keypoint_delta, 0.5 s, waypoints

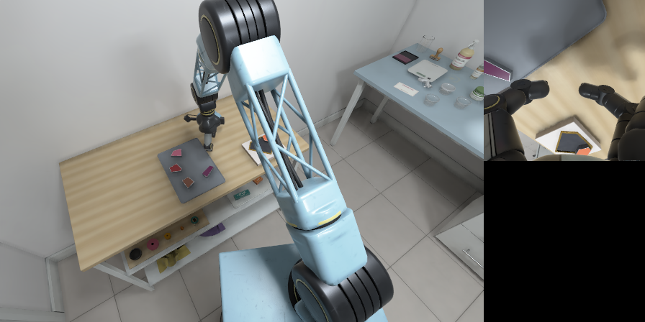R -136 819 704, 0 100 0, 11 0 99, 42, tips 0 -34 158, 30 125 157, 0 31 160, -30 125 157. Camera 882, 0 81 59, 100 0 0

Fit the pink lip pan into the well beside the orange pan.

R343514473506500494493500504t500500500i500500500m500500500r500500500
